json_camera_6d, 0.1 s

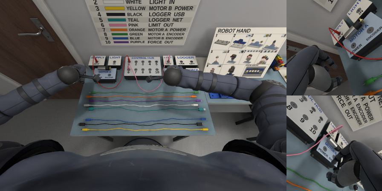R 166 -89 664, 31 40 86, 6 -91 40, 10, tips 15 29 124, 16 64 126, 6 44 74, -10 40 66, -21 39 60. L -342 -93 667, -31 40 86, 6 91 -40, 10, tips 15 -29 124, 15 -65 126, 7 -44 74, -10 -41 66, -21 -39 60. Base. Head 0 63. Camera 667, 0 -45 -89
{"right": {"position": [0.166, -0.089, 0.664], "rotation": [-0.948, 0.075, 0.310, 0.059, -0.914, 0.402], "gripper": 0.010, "thumb": [0.015, 0.029, 0.124], "index": [0.016, 0.064, 0.126], "middle": [0.006, 0.044, 0.074], "ring": [-0.010, 0.040, 0.066], "little": [-0.021, 0.039, 0.060]}, "left": {"position": [-0.342, -0.093, 0.667], "rotation": [0.950, 0.073, 0.303, 0.059, 0.913, -0.404], "gripper": 0.010, "thumb": [0.015, -0.029, 0.124], "index": [0.015, -0.065, 0.126], "middle": [0.007, -0.044, 0.074], "ring": [-0.010, -0.041, 0.066], "little": [-0.021, -0.039, 0.060]}, "base": [0.000, 0.000, 0.000], "head": [0.000, 1.101]}

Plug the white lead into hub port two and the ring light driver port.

{"right": {"position": [0.205, -0.058, 0.658], "rotation": [-0.897, 0.154, 0.415, 0.035, -0.910, 0.413], "gripper": 0.011, "thumb": [0.014, 0.029, 0.124], "index": [0.015, 0.064, 0.126], "middle": [0.006, 0.044, 0.074], "ring": [-0.010, 0.040, 0.066], "little": [-0.021, 0.039, 0.060]}, "left": {"position": [-0.339, -0.061, 0.660], "rotation": [0.892, 0.152, 0.426, 0.042, 0.910, -0.413], "gripper": 0.010, "thumb": [0.015, -0.029, 0.125], "index": [0.015, -0.064, 0.126], "middle": [0.007, -0.044, 0.075], "ring": [-0.010, -0.041, 0.066], "little": [-0.021, -0.039, 0.060]}, "base": [0.000, 0.000, 0.000], "head": [0.000, 1.100]}
